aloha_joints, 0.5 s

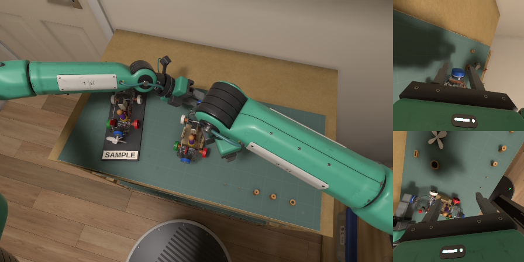R joints 83 1 -89 94 -102 95 -50, 492 123 156, 10 -6 -99, -60 -80 -1, 82. L joints 65 67 -89 105 -76 26 -136, 600 271 69, 42 -64 -65, 23 -61 76, 48. Torso joints 702. Base. Camera 306 61 700, 29 24 -93, 58 -82 -3
[1.138, 1.171, -1.556, 1.827, -1.329, 0.448, -2.378, 0.43, 1.456, 0.017, -1.550, 1.645, -1.782, 1.664, -0.877, 0.75, 0.702, 0.000, 0.000, 0.000]

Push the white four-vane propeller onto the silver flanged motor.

[1.369, 1.011, -1.669, 1.859, -1.831, 0.990, -1.843, 0.43, 1.327, 0.172, -1.423, 1.543, -1.706, 1.514, -0.700, 0.75, 0.701, 0.000, 0.000, 0.000]
